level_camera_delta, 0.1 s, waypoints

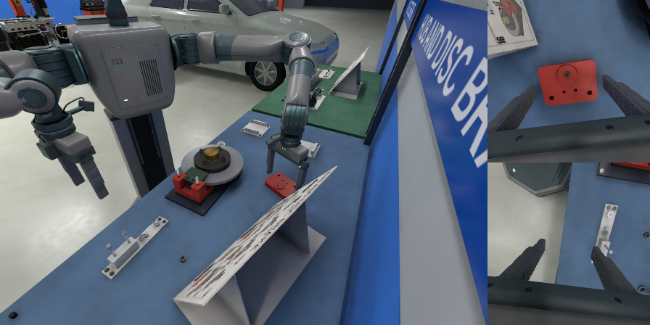R -401 429 430, 0 100 0, 88 0 -47, 90. L 159 567 619, 0 100 0, -65 0 76, 128. Base. Camera 607, 1 62 79, 100 -2 0

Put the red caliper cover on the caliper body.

R499500500500501500500 L499518500500501500500 B500500500
